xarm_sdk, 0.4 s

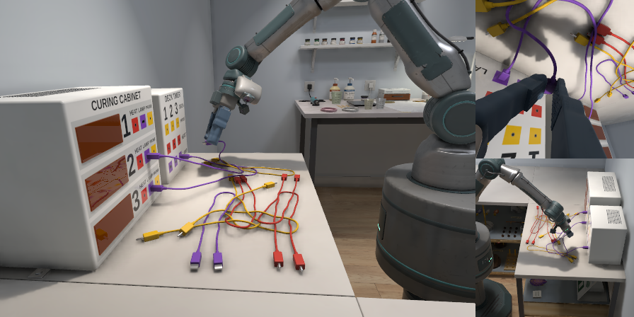R 628 193 110, 16 49 -85, -77 60 20, 13. Base. Camera 164 904 314, 45 -84 -30, -88 -47 -3
arm.set_servo_cartesian([628.0, 192.8, 110.1, 166.6, 28.5, -134.5])
arm.set_gripper_position(127)
base.move(0.0, 0.0, 0.0)

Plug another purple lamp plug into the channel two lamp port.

arm.set_servo_cartesian([644.2, 204.8, 113.8, 164.7, 30.0, -159.2])
arm.set_gripper_position(0)
base.move(0.1, 0.1, 0.0)
